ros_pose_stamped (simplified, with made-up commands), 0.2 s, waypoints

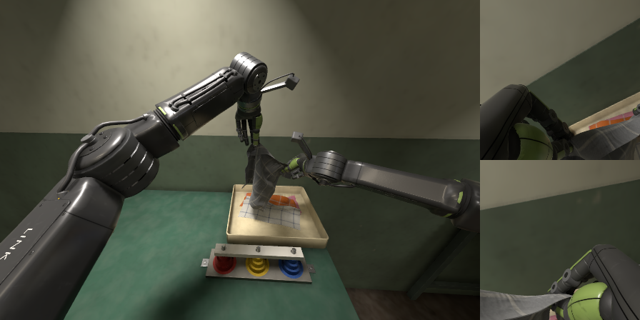R 644 -144 1011, 47 53 -70, 82 -56 12, 0, tips 16 46 124, 23 52 126, 8 51 125, -12 47 122, -27 49 109. L 612 -29 1133, 2 -10 -99, -100 -6 -1, 0, tips 16 -41 125, 22 -51 126, 8 -51 125, -12 -47 122, -27 -49 110. Base. Camera 115 2 1309, 90 4 -44, 4 -100 0
right_pose: {position: {x: 0.6443, y: -0.1439, z: 1.0111}, orientation: {x: -0.806, y: -0.449, z: -0.364, w: 0.126}}
right_gripper: {position: 0.0000}
right_thumb: {thumb_x: 0.0157, thumb_y: 0.0456, thumb_z: 0.1236}
right_index: {index_x: 0.0227, index_y: 0.0516, index_z: 0.1261}
right_middle: {middle_x: 0.0076, middle_y: 0.0508, middle_z: 0.1254}
right_ring: {ring_x: -0.0125, ring_y: 0.0467, ring_z: 0.1218}
right_little: {little_x: -0.0272, little_y: 0.0491, little_z: 0.1089}
left_pose: {position: {x: 0.6116, y: -0.0286, z: 1.1335}, orientation: {x: 0.728, y: -0.684, z: 0.043, w: 0.030}}
left_gripper: {position: 0.0000}
left_thumb: {thumb_x: 0.0156, thumb_y: -0.0405, thumb_z: 0.1246}
left_index: {index_x: 0.0221, index_y: -0.0509, index_z: 0.1259}
left_middle: {middle_x: 0.0083, middle_y: -0.0510, middle_z: 0.1254}
left_ring: {ring_x: -0.0120, ring_y: -0.0474, ring_z: 0.1219}
left_little: {little_x: -0.0273, little_y: -0.0489, little_z: 0.1096}
base: {forward: 0.0000, left: 0.0000, turn_left: 0.000}

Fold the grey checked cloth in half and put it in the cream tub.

right_pose: {position: {x: 0.6397, y: -0.1574, z: 1.0226}, orientation: {x: -0.797, y: -0.497, z: -0.323, w: 0.115}}
right_thumb: {thumb_x: 0.0203, thumb_y: 0.0822, thumb_z: 0.1014}
right_index: {index_x: 0.0182, index_y: 0.0270, index_z: 0.1138}
right_middle: {middle_x: 0.0046, middle_y: 0.0386, middle_z: 0.1191}
right_ring: {ring_x: -0.0125, ring_y: 0.0466, ring_z: 0.1218}
right_little: {little_x: -0.0271, little_y: 0.0491, little_z: 0.1089}
left_pose: {position: {x: 0.6152, y: -0.0281, z: 1.1287}, orientation: {x: 0.713, y: -0.699, z: 0.043, w: 0.035}}
left_thumb: {thumb_x: 0.0204, thumb_y: -0.0813, thumb_z: 0.1004}
left_index: {index_x: 0.0179, index_y: -0.0255, index_z: 0.1127}
left_middle: {middle_x: 0.0047, middle_y: -0.0380, middle_z: 0.1188}
left_ring: {ring_x: -0.0125, ring_y: -0.0482, ring_z: 0.1219}
left_little: {little_x: -0.0272, little_y: -0.0489, little_z: 0.1096}
base: {forward: 0.0000, left: -0.0002, turn_left: 0.000}
